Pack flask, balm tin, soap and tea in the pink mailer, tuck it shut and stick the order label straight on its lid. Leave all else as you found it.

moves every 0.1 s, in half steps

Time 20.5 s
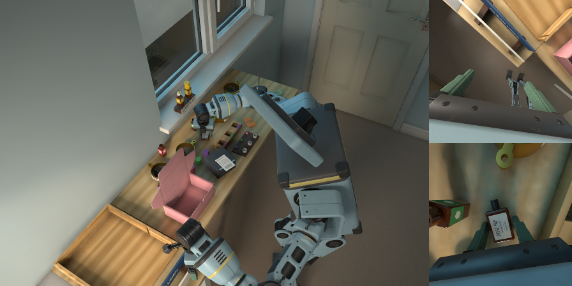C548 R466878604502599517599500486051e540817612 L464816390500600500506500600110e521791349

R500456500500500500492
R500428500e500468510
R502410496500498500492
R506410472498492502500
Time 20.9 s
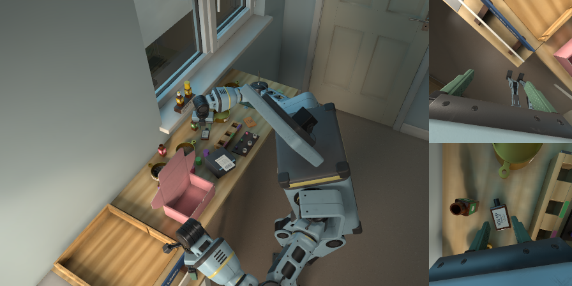C548 R466864604502599517599500487046e540812614 L464816390500600500506500600110e522791349

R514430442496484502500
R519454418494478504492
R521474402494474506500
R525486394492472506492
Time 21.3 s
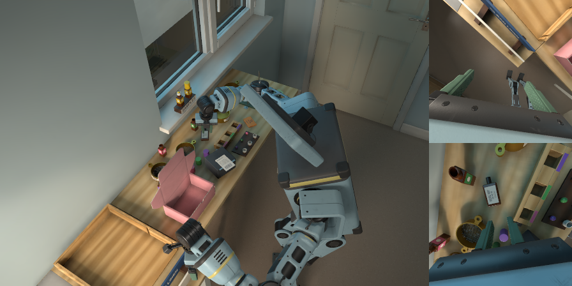C548 R470853585495599512600504505023e540810614 L464816390500600500506500600110e522791349

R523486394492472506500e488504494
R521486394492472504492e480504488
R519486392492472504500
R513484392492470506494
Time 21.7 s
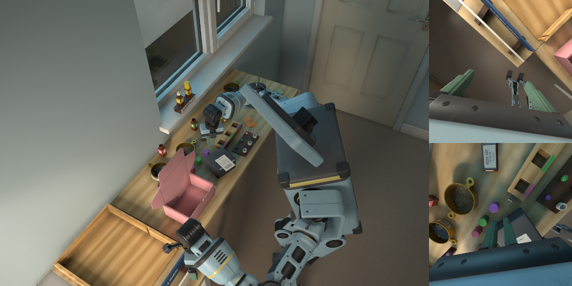C548 R475850562489599505596509525007e536811612 L464816390500600500506500600110e522791349

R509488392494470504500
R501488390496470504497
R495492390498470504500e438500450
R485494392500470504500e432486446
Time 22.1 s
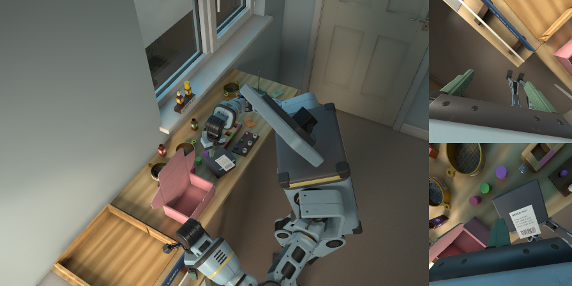C548 R475848539485599501588513546000e525814602 L464816390500600500506500600110e521791349

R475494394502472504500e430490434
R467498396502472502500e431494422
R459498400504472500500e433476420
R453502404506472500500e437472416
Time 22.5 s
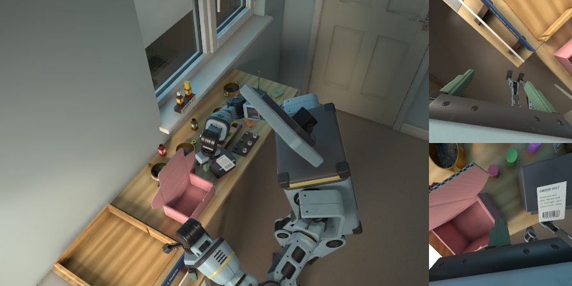C548 R468847517485599500576512564000e510811587 L464816390500600500506500600110e521791349

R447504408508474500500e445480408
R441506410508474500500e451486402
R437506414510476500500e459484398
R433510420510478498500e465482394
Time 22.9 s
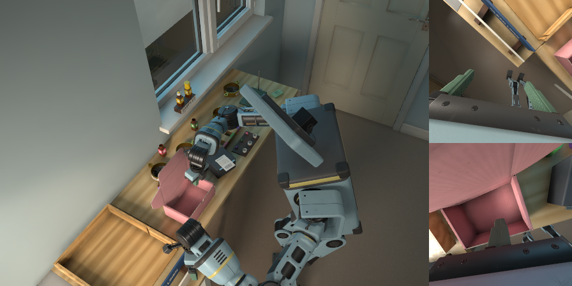C548 R455849498485599505563506577000e499807566 L464816390500600500506500600110e521791349

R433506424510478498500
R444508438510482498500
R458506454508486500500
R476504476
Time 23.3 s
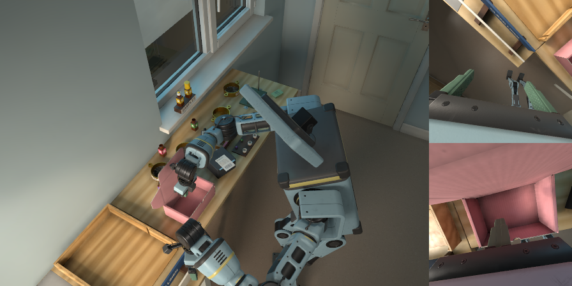C548 R444850485486598510553499585000e495803545 L464816390500600500506500600110e521791349

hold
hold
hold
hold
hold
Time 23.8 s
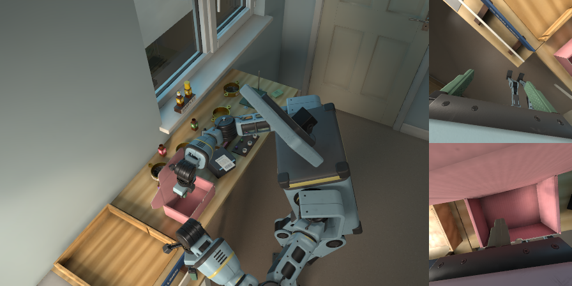C548 R444850485485598509553500585000e495803544 L464816390500600500506500600110e521791349

R512496522498504500540
R528490546498510502540
R542486570496516504540
R555484582496520504540e519508602
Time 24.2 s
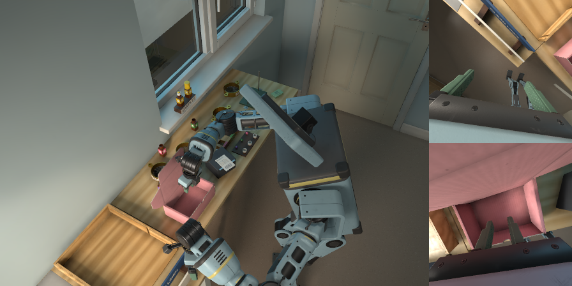C548 R451848496484598508560503580038e497804555 L464816390500600500506500600110e521791349

R559484592496524502536e527506606
R559486594496524502500e535502604
R557488596496524502500e541486606
R555490598496526502500e547480602
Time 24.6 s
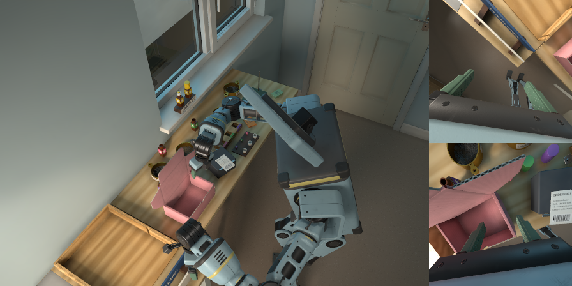C548 R463845516483598508573507568066e504804578 L464816390500600500506500600110e522791349

R553494600496528500500e555490596
R549496602498528500500
R541502606498528498500
R533504608500530498500
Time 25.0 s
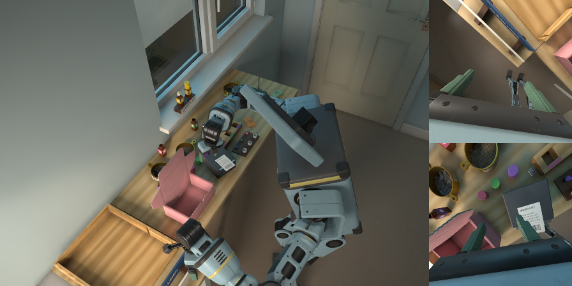C548 R472844538484598509585509551066e516803597 L464816390500600500506500600110e522791349

R523508610500530496500
R515512610500530496500
R503516610502532496500e560490550
R493520610502532496500e550488538
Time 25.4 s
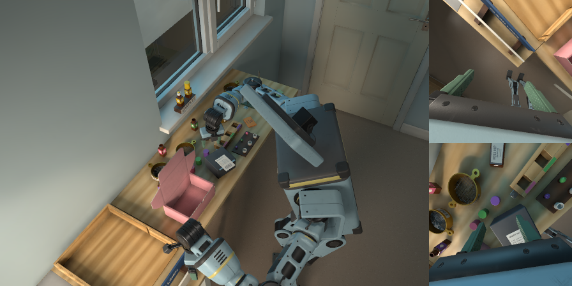C548 R475847559489599512594507533066e531802610 L464816390500600500506500600110e521791349

R483520608502530496500
R477522606502528494500
R471522602504528494500
R467522596504528494500
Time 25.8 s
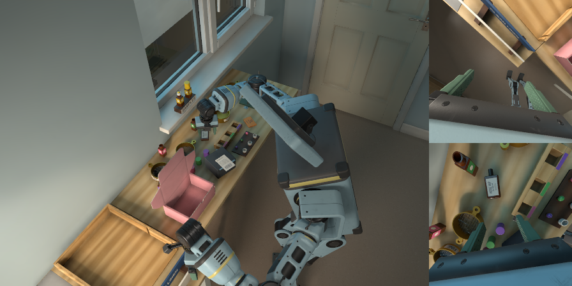C548 R469852585497599516600502509066e537802615 L464816390500600500506500600110e521791349

R469518580502522496500
R476514560502516498500
R486508532
R496502510502502500500
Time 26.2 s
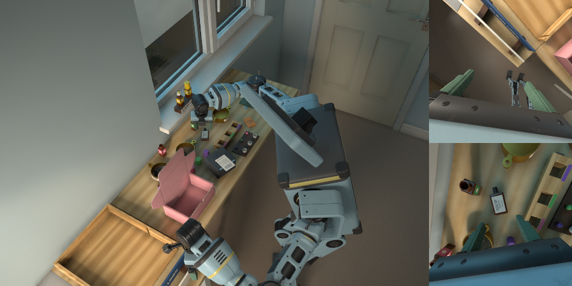C548 R465855595500599517600500499066e537802614 L464816390500600500506500600110e521791349

hold
hold
hold
R498520508
R498542520
